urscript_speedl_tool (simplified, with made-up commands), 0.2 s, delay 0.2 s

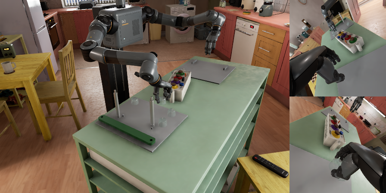R 63 565 963, 0 100 0, 76 1 65, 37, tips 16 19 124, 26 73 125, 6 73 124, -13 42 58. L 418 462 1402, 0 100 0, 49 0 87, 43, tips 16 -17 124, 26 -76 125, 6 -76 124, -13 -40 66. Base. Camera 1512, -3 49 87, 100 5 0

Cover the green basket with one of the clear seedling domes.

right: speedl(in_tool([0.079, 0.158, -0.129, -0.02, -0.07, 0.01]), a=5)
right: rq_move(195)
right: set_thumb([0.000, 0.000, 0.000])
right: set_index([0.000, 0.000, 0.000])
right: set_middle([0.000, 0.000, 0.000])
right: set_ring([0.000, 0.000, 0.000])
left: speedl(in_tool([0.000, 0.000, 0.000, 0.00, 0.00, 0.00]), a=5)
left: rq_move(140)
left: set_thumb([0.000, 0.000, 0.000])
left: set_index([0.000, 0.000, 0.000])
left: set_middle([0.000, 0.000, 0.000])
left: set_ring([0.000, 0.000, 0.000])
set_base([0.000, 0.000, 0.00])
